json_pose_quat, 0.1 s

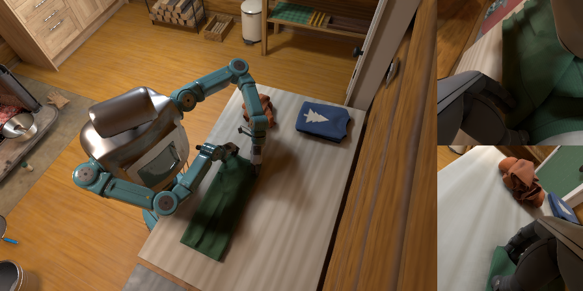R 300 272 19, 0 0 -100, 3 100 0, 39, tips 15 20 124, 21 74 125, 4 74 125. L 429 315 19, 1 0 -100, -62 78 -1, 40, tips 15 -19 124, 21 -75 125, 4 -75 125. Base. Camera 861 -192 1223, -45 33 -83, 72 69 -11
{"right": {"position": [0.300, 0.272, 0.019], "rotation": [0.002, -0.014, -1.000, 0.000], "gripper": 0.039, "thumb": [0.015, 0.020, 0.124], "index": [0.021, 0.074, 0.125], "middle": [0.004, 0.074, 0.125]}, "left": {"position": [0.429, 0.315, 0.019], "rotation": [0.003, -0.331, 0.944, -0.002], "gripper": 0.040, "thumb": [0.015, -0.019, 0.124], "index": [0.021, -0.075, 0.125], "middle": [0.004, -0.075, 0.125]}, "base": [0.000, 0.000, 0.000]}

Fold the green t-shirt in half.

{"right": {"position": [0.300, 0.272, 0.015], "middle": [0.004, 0.073, 0.125]}, "left": {"position": [0.429, 0.315, 0.015], "thumb": [0.015, -0.020, 0.124]}}
